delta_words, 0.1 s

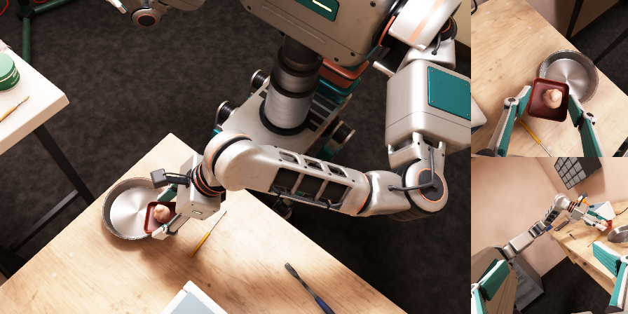R -161 561 736, 62 7 -78, -74 40 -55, 144. L -112 759 281, -52 85 -4, 2 6 100, 69. Camera 1744, 4 87 49, 100 -5 0

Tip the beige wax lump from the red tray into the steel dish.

R right 0 tipaway 0 L left 46 down 7 away 16 tipnear 1 cw 8 close 10
